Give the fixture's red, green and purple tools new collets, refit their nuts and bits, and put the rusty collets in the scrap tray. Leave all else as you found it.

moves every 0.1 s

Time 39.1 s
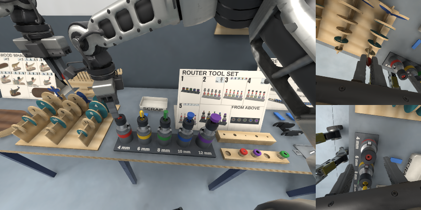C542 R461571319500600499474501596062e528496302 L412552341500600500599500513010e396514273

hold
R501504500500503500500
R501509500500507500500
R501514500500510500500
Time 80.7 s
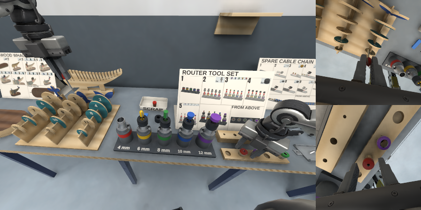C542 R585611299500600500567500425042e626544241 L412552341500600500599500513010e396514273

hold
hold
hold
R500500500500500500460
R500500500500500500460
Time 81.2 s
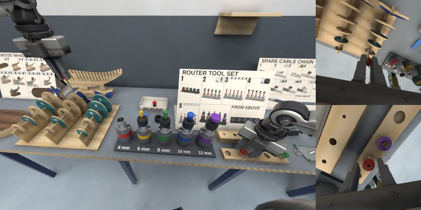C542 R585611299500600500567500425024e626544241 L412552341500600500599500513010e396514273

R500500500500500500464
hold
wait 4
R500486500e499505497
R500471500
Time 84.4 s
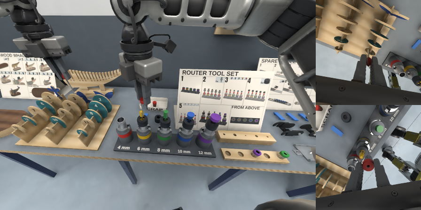C542 R485557315501600500567499425024e559506311 L412552341500600500599500513010e396514273

R446501511e447501501
R448508510e449505498
R457522509
R468535507
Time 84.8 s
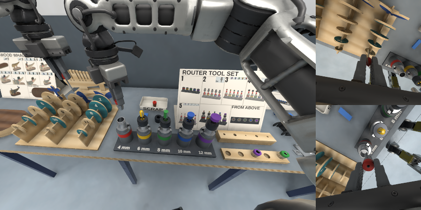C541 R465563318501600500567499425024e538508311 L412552341500600500599500513010e396514273

R483537505
R494531503
R500517502
R501506502
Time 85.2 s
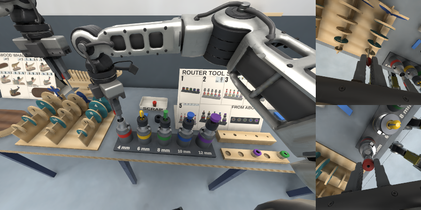C542 R462573319500600500567500425024e534514312 L412552341500600500599500513010e396514273

hold
R500500501
hold
hold
R500508500
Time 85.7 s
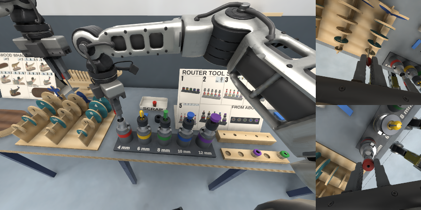C542 R462573319500600500567500425024e534515312 L412552341500600500599500513010e396514273

R500517501
R501521501
R500518500
R500514500
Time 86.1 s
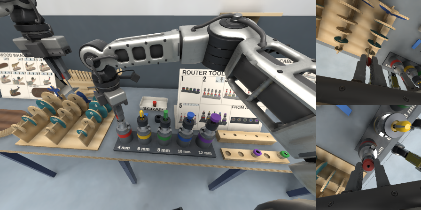C542 R462581319500600500567500425024e534518313 L412552341500600500599500513010e396514273

R500510500
R500506500
hold
hold
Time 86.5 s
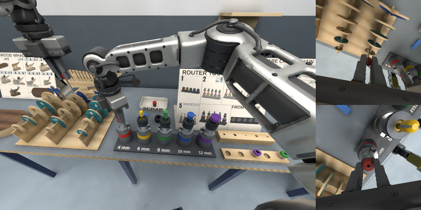C542 R462584319500600500567500425024e533520314 L412552341500600500599500513010e396514273

hold
R500500500500500500516
hold
hold
hold
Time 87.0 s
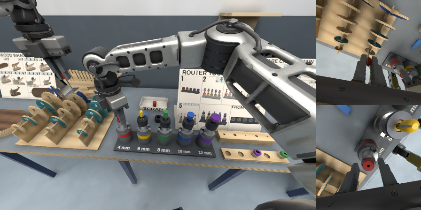C542 R462584319500600500567500425040e533520314 L412552341500600500599500513010e396514273

R500492500
R501479500
R505466504500501500518
R513460510500502500500
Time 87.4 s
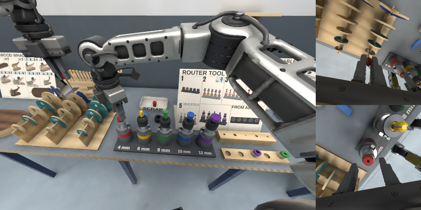C542 R463576320500600500566500425058e535516313 L412552341500600500599500513010e396514273

R525468519500503500500
R536488528500505500500
R541506533499506500500e535502505
R542515533499506500500
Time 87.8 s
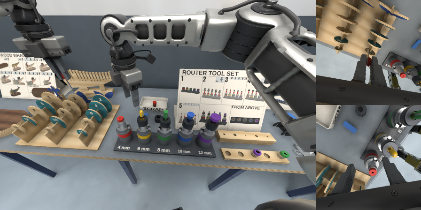C541 R474568329500600500562501422058e547513314 L412552341500600500599500513010e396514273

R541520532500505499500
R539526530500505499500
R534533527500505500500
R529541523500504500500
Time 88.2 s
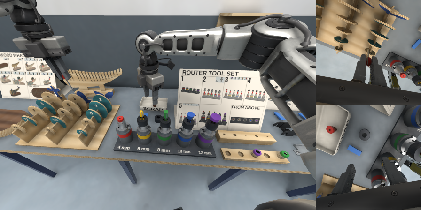C542 R493580343500600499555500416058e559520316 L412552341500600500599500513010e395514273

R521547517501503500500
R514551511
R508547506
R503538503
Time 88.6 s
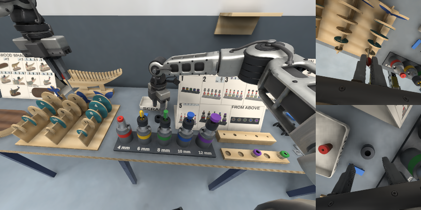C542 R500600348500600500553500415058e563530317 L412552341500600500599500513010e395514273

R501525501
R499511500
hold
hold
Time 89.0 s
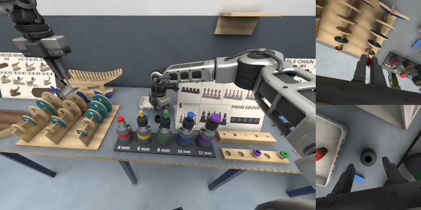C542 R500607349500600500553500415058e562533317 L412552341500600500599500513010e396514273

hold
R500507500
R500516500
R500522499
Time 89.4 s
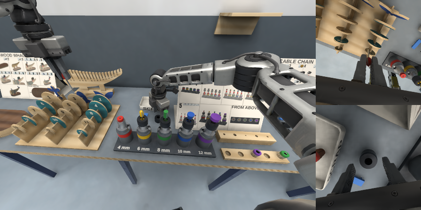C542 R500611349500600500553500415058e562535318 L412552341500600500599500513010e396514273

R500522500e495508501
R500519500
R500514500
R500508500
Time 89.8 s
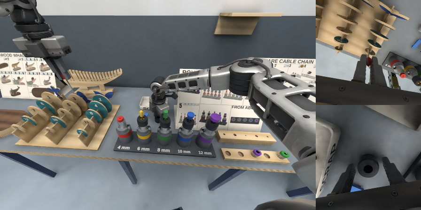C542 R500618349500600500553500415058e560538318 L412552341500600500599500513010e396514273

hold
hold
R500500500500500500460
R500500500500500500460
R500500500500500500460
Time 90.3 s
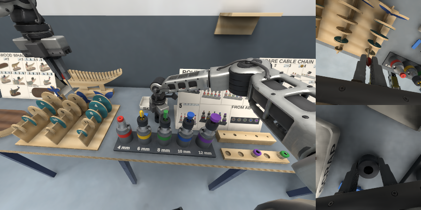C542 R500619349500600500553500415040e560539318 L412552341500600500599500513010e396514273

R500500499500500500490
R500500499500500500490
R500500500500500500490
hold
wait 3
